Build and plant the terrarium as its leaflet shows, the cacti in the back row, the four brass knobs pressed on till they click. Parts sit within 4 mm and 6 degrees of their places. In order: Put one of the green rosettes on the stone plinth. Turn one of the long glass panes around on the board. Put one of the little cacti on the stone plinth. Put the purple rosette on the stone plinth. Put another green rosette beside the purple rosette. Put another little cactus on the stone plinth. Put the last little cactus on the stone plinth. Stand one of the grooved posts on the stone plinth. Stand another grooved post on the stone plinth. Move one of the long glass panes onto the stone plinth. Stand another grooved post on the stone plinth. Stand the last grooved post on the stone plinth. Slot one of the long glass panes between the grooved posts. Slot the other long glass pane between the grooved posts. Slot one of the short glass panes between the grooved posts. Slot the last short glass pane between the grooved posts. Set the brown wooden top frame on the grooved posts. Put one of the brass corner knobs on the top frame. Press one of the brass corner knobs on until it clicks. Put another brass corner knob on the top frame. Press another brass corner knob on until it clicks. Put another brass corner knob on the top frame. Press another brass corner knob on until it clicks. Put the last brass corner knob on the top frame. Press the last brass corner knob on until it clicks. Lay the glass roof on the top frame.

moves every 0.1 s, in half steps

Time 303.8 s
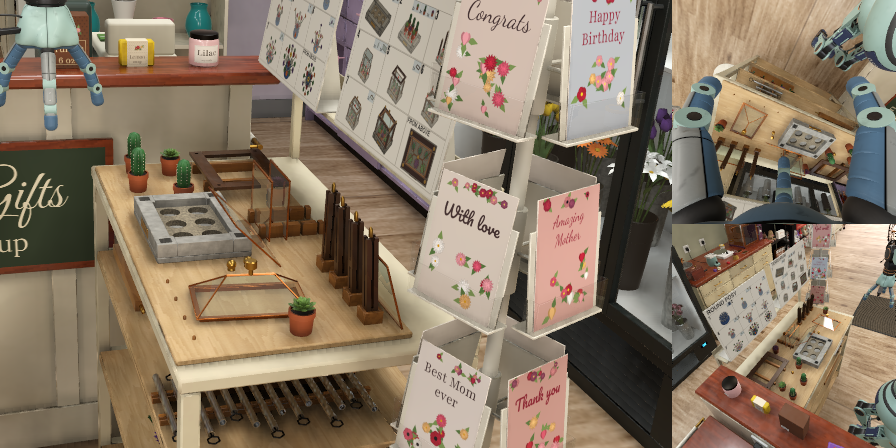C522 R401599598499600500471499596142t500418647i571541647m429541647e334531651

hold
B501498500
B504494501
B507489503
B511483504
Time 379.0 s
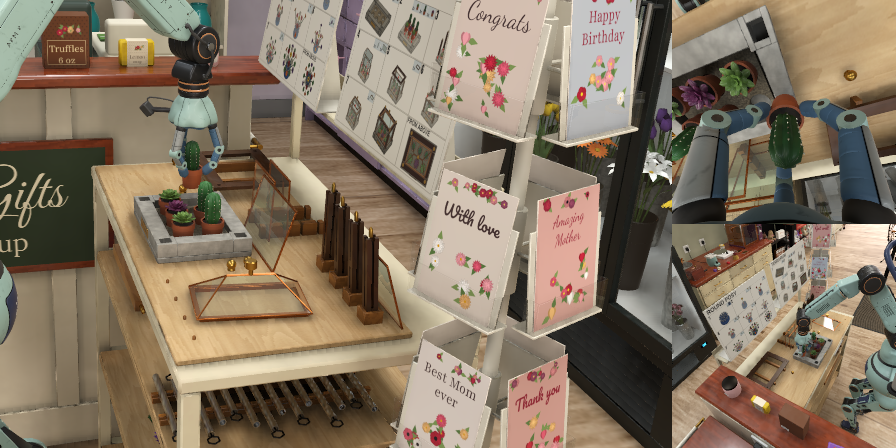C522 R440659707500600500545500589037t500474646i525514646m477513646e394545655

R526526440497488500500
R515532468
R505524488500498500500
R500510497
hold
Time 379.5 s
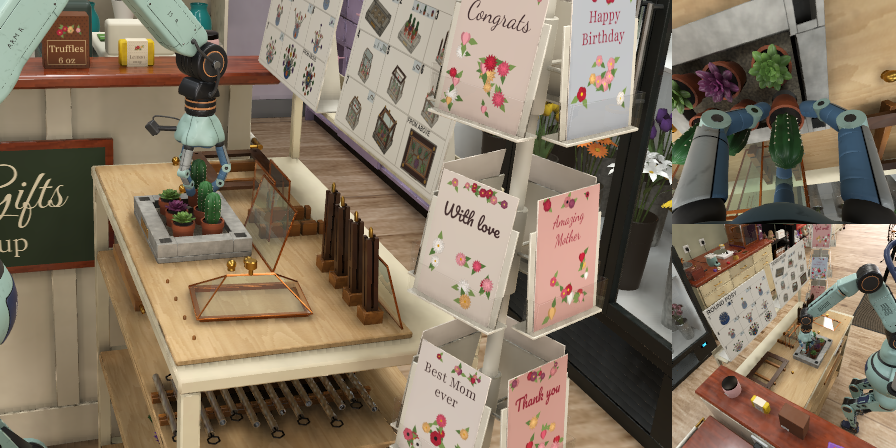C522 R443665699499600499540501592037t500474646i525514646m477513646e396546653

R500500500
hold
hold
R501512499
R501524499
R501528499
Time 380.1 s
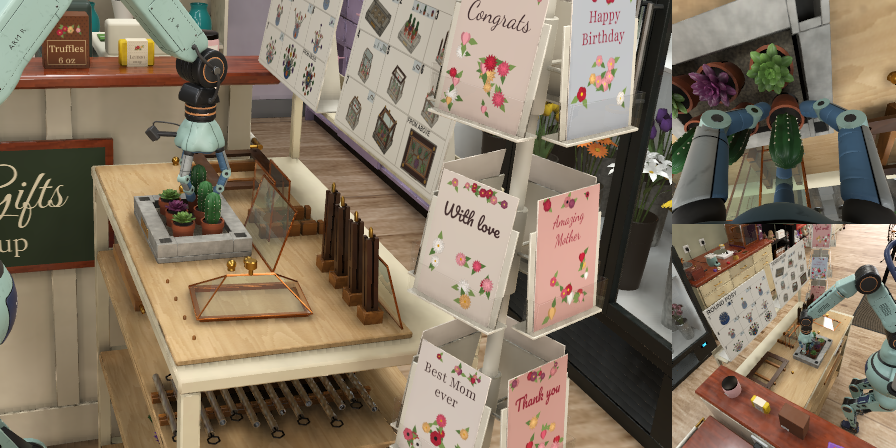C522 R444668698499600499540501592037t500474646i525514646m477513646e398547654

R501522499
R500514500
hold
hold
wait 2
Rt500506498i491496497m509495497
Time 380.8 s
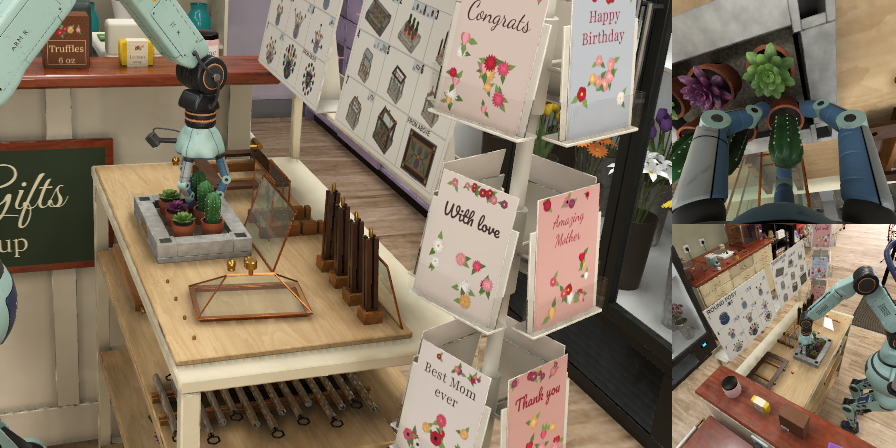C522 R444671698499600499540501592037t500474646i525514646m477513646e399549655

Rt500499500i499500500m501500500
Rt500498500i502501500m498501500
Rt500496500i503502500m497502500
Rt500494500i506503500m494504500
Rt500494500i505503500m494504500
Ri502502500m496502500
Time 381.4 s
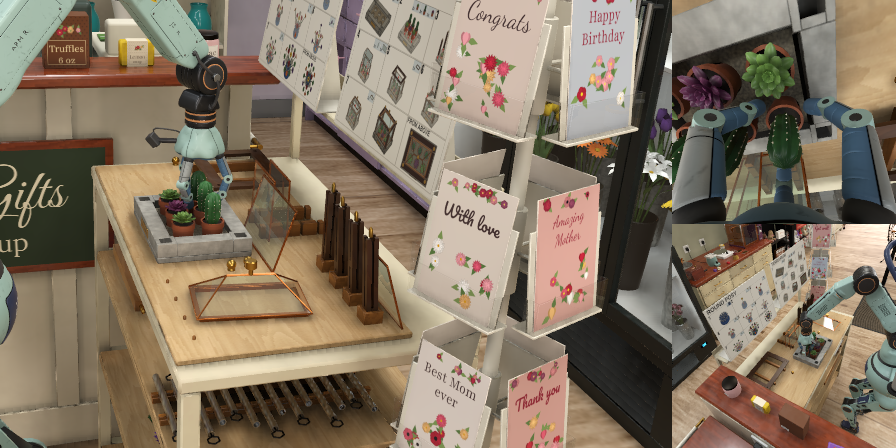C522 R444671698499600499540501592051t500467646i530517646m471517647e399549655

hold
hold
hold
R500480500
R500460500
R500444500
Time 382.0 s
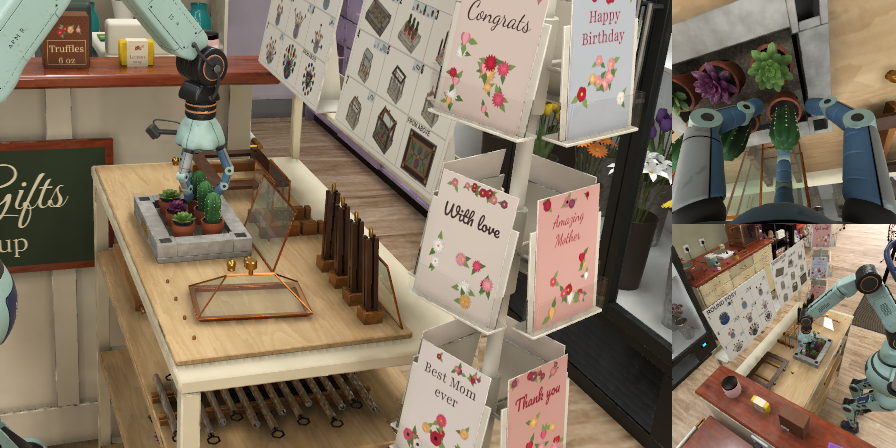C522 R444665698499600499540501592054t500465646i531518646m470517647e397547654

R500436500
R501430499
R511430494500504500500
R537440474500514500500
R564452455500522500500
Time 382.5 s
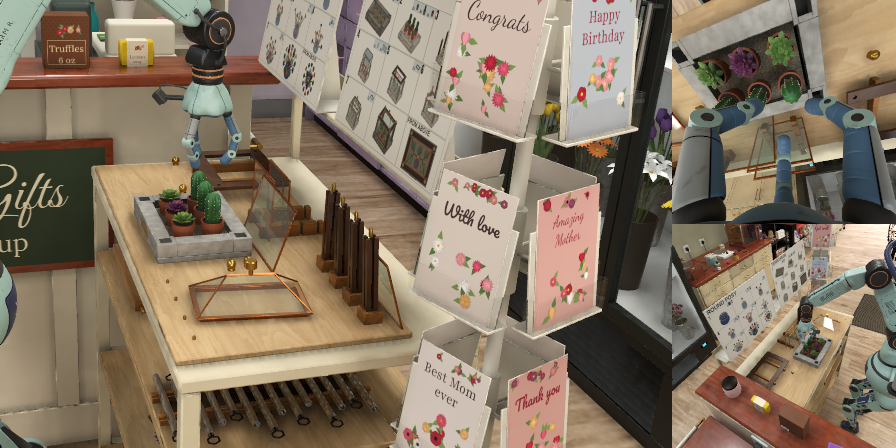C522 R449647695500600500546501589054t500465646i531518646m470517647e392542647

R577460446500526500500
R582462444500528500500
R580464443499530499500
R580466443499530499500
R581470441500530500500
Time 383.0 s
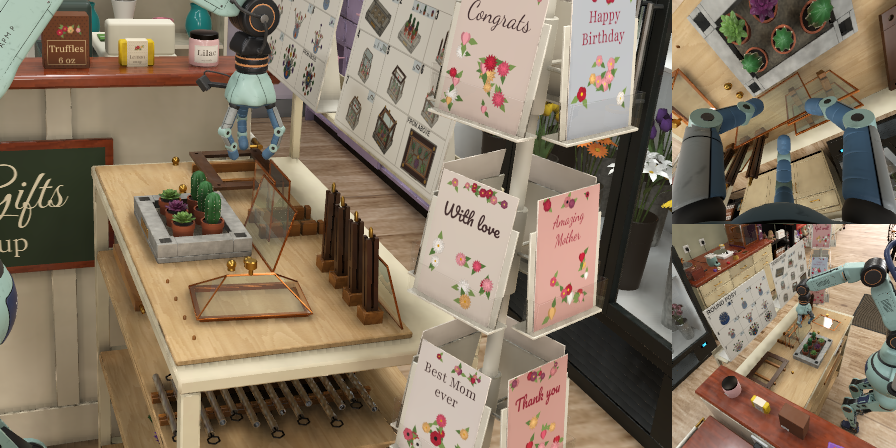C522 R471637679500600500568500573054t500465646i531518646m470517647e398543642

R584476441500530500500
R584482441499530499500
R584488441499530499500
R584494441500530497500
R584496441500530497500
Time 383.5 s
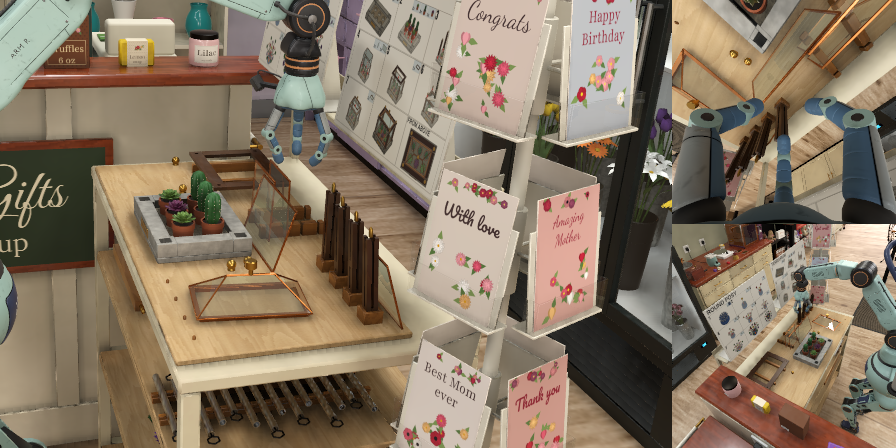C522 R494633663500600500586500551054t500465646i531518646m470517647e411552639

R580498443499530499500
R572502449500526500500
R549514466501516499500
R523524483500508497500
R507518495
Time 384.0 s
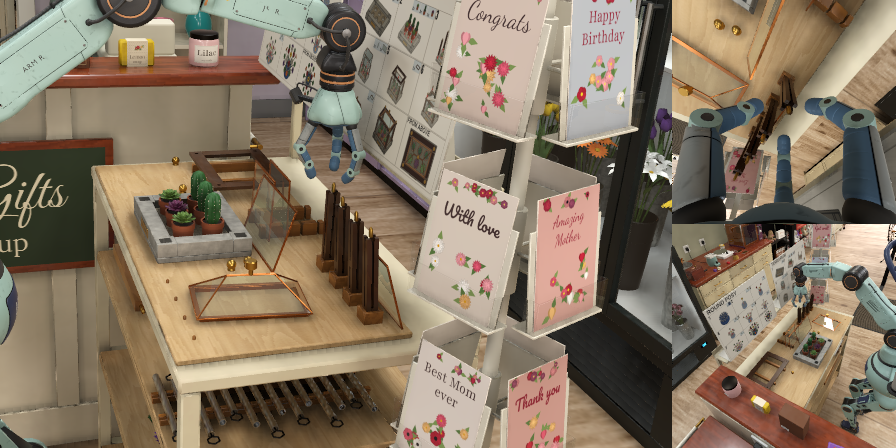C522 R507636654500600500593500536054t500465646i531518646m470517647e423562636

hold
hold
hold
hold
R499506499t500510500i491495500m505498500
R499514499
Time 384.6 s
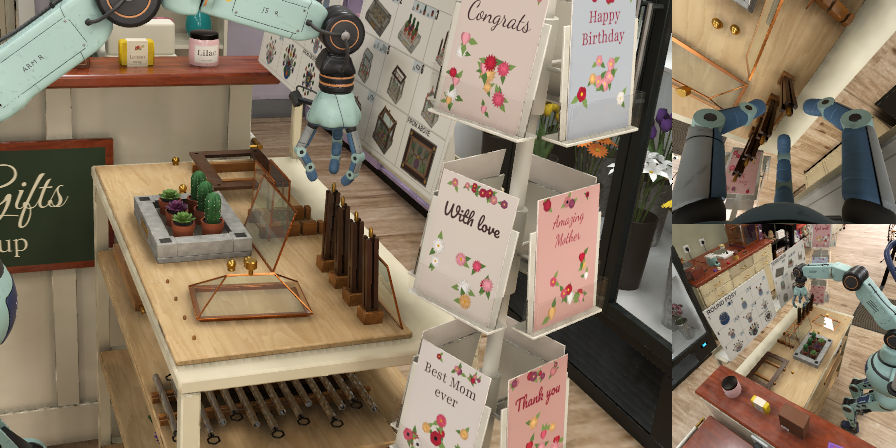C522 R507638654500600500593500536045t500471646i526515646m472516647e423562636

R499520499t500504500i496498500m504497500
R499524499t500502500i497498500m504497500
R499528499t500499500i501500500m502499500
R500530500t500505499i494496498m506497498
R500528500t500501500i499499500m502499500
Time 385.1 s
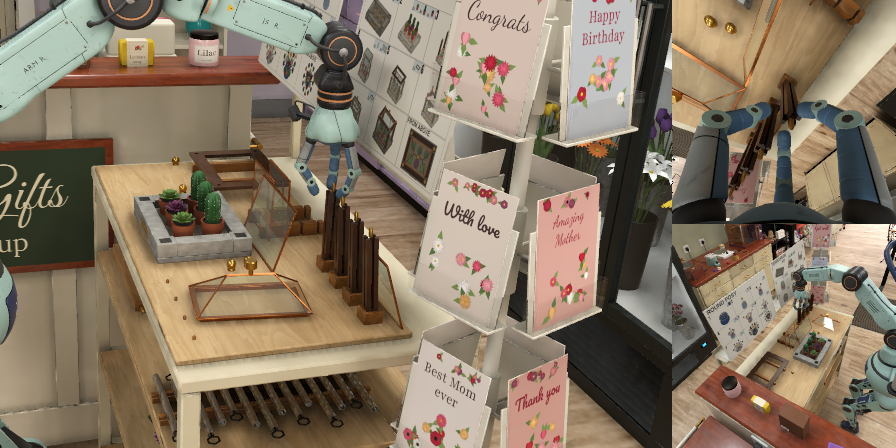C522 R507645654500600500593500536033t500476646i521512646m478513646e424563636

R499524501t500505499i493496498m507496498
R500516500t500499501i501501501m499500501
R500510500m499500501
R500506500
hold
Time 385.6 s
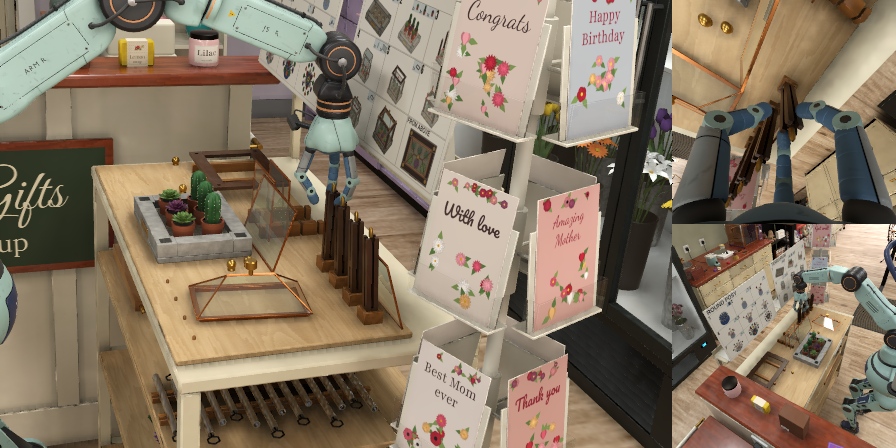C522 R507648654500600500593500536033t500475647i521512646m479512647e424564636

hold
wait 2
Rt500509501i494496501m507496500
hold
Rt500511500i493496500m508496500
Rt500508499i494497499m506497499
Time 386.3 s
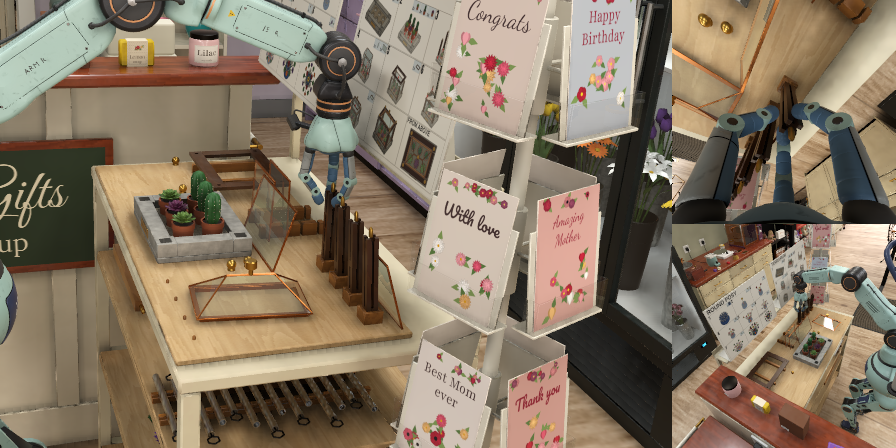C522 R507648654500600500593500536018t500486647i517509648m484508648e424564636

Ri490495498m509496499
Ri489496498m510496498
Ri488497497m512497497
Rt500501500i484497494m515498494
Rt500502499i483498493m517500493
Rt500503499i483500493m517502493
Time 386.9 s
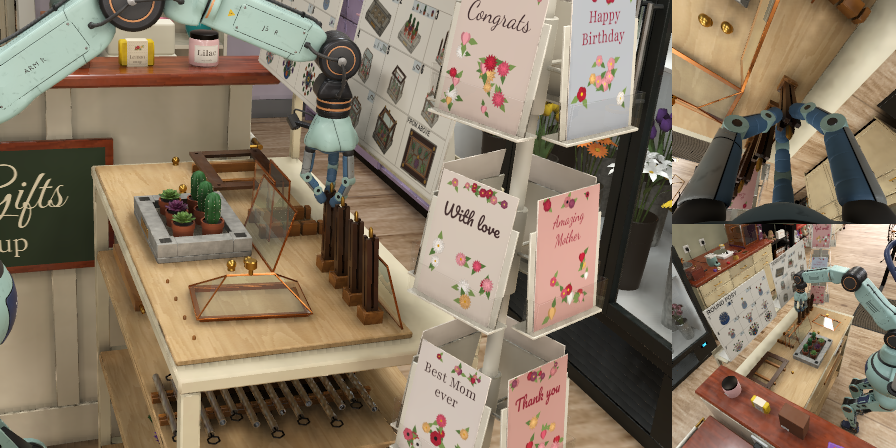C522 R507648654501600500593499536013t500489647i515507649m485506649e424564636

hold
hold
R500482500
R500460500
R500436500
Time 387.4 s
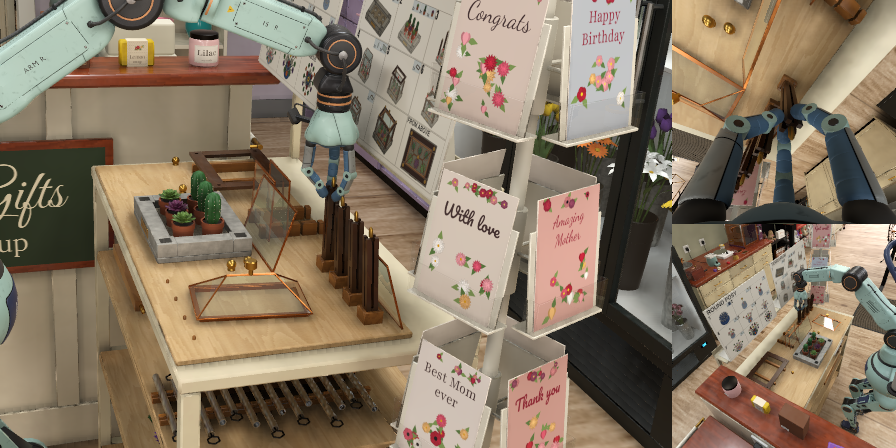C522 R507644654500600500593500536013t500491646i515509649m485509649e423563636

R499422501
R492410509
R481408521
R460426539
R441446557
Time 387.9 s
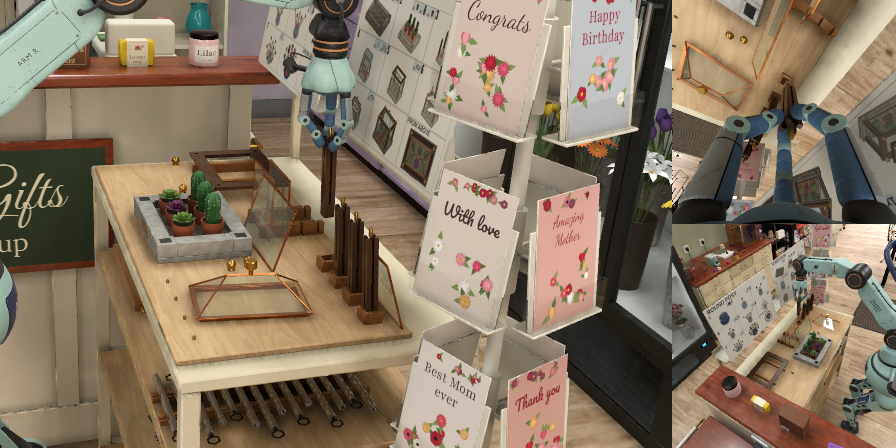C522 R502622658501600500593499536013t500492646i515509649m485509649e417557637

R432458568
R429462571
R429470571
R428476572
R428486572499500501500
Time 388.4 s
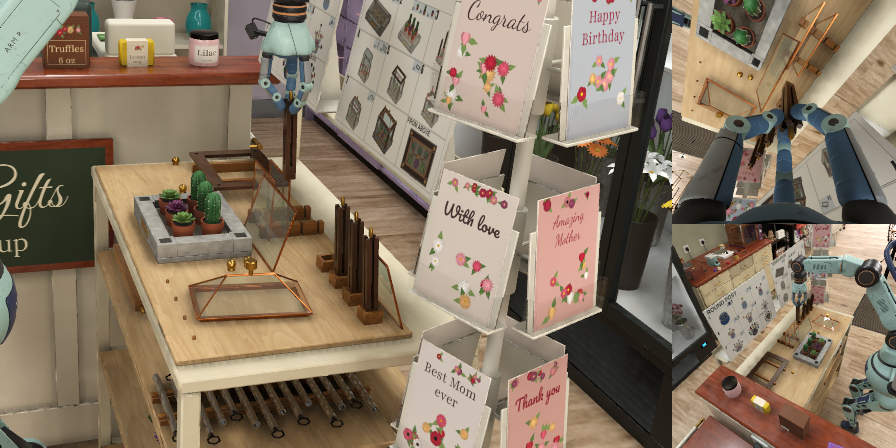C522 R483612677501600500593499536013t500492646i515509649m485509649e403547642

R427494574
R427504574
R428514572
R428524572
R429530571
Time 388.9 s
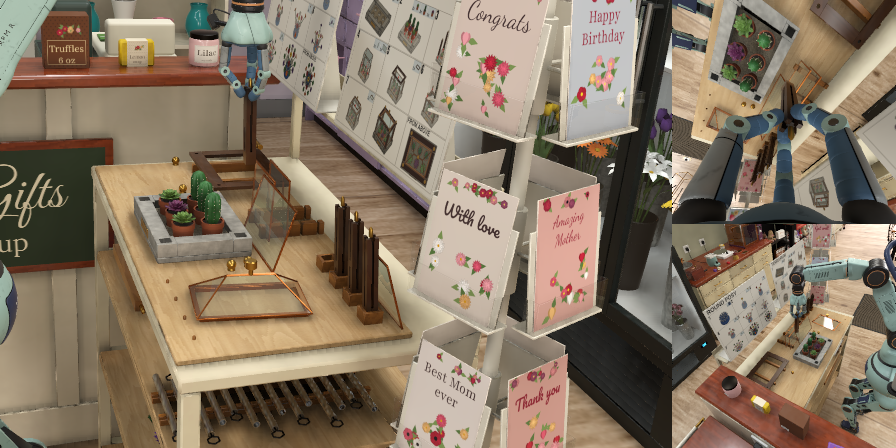C522 R463615697501600498593500536013t500492646i515509649m485509649e394542646

R429536571
R435544565
R448560550
R464570535t500498501i495497496m505496496
R483560517t500496501i494497496m506495496
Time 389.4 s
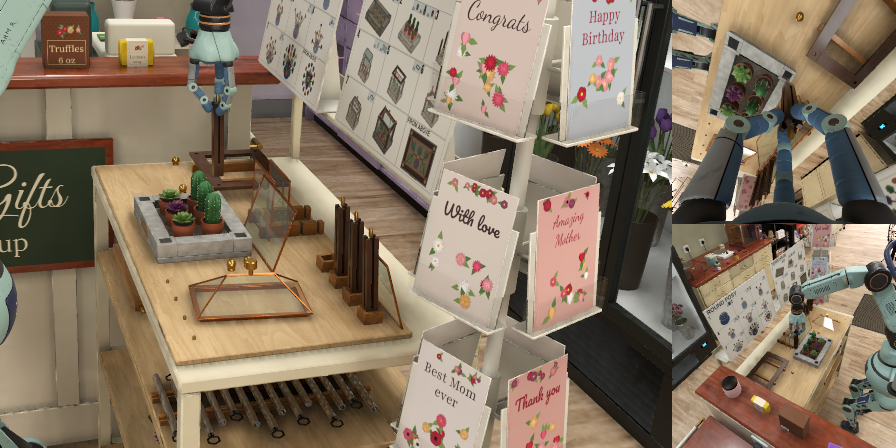C522 R448629712501600498593500536013t500491647i516509649m485509649e390543652

R495542506i493496496m508494495
R500522500t500499500i488496494m512496494
Rt500501499i485497493m515498493
Rt500502499i483498492m517500493
hold
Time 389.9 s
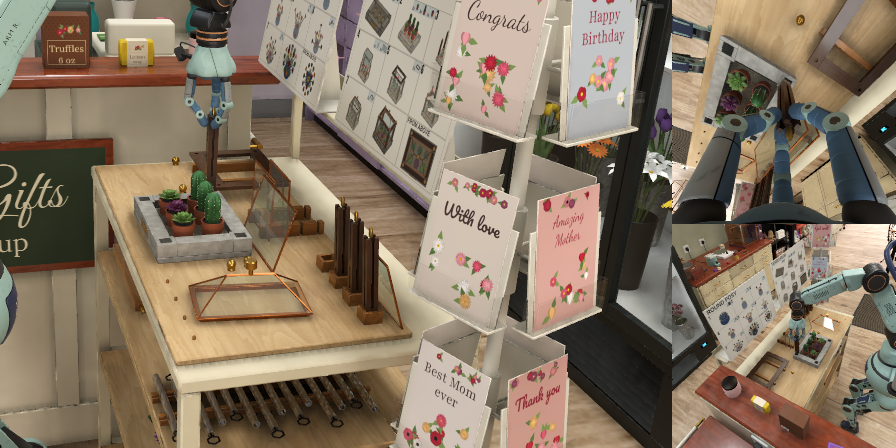C522 R447635713501600499593500536013t500488647i515506647m485505647e391544653

hold
R501504496504496498500t500503500i493501499m505502500
R502508494505492497500t500504500i490502499m508503500
R502510494504494496500t500504499i487502497m511503498
R501514499i484500495m515501495
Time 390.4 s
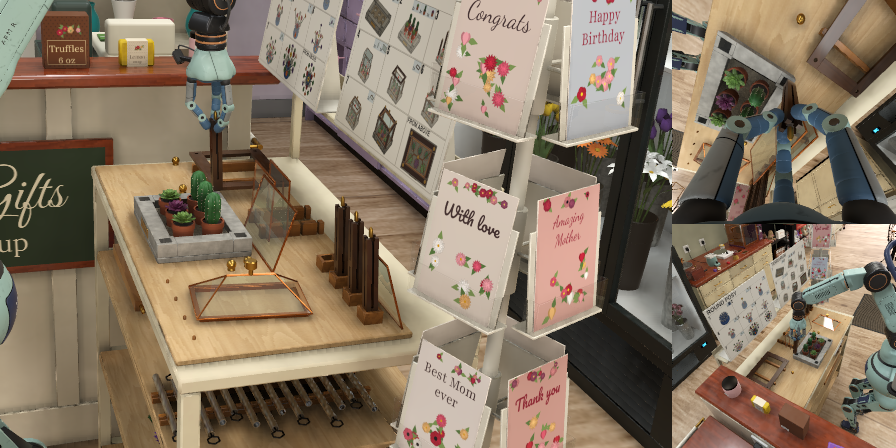C522 R447636712503600502592497539013t500492647i515510649m484509649e391543652

R501514501t500499500i483497493m517498493
R501512501i484495493m517498493
R500512500
R499512499
hold
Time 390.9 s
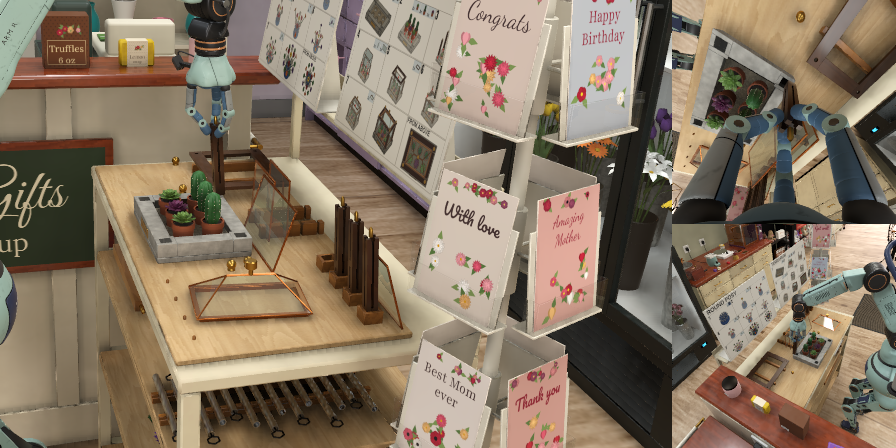C522 R448639712503600502592496539013t500491647i515509649m485509649e391543652

hold
hold
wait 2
R499498501
R499490501
R501482501
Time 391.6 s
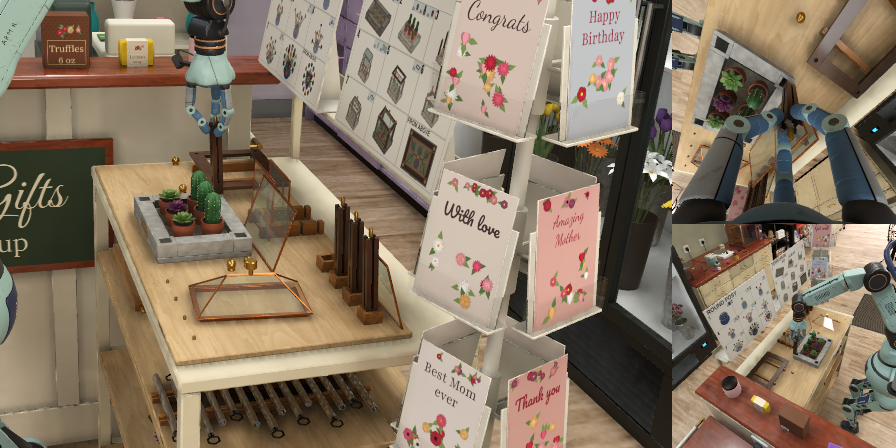C522 R448637712503600502592496539013t500491647i515509649m485509649e391543652

R500480500
R500486500
hold
hold
hold
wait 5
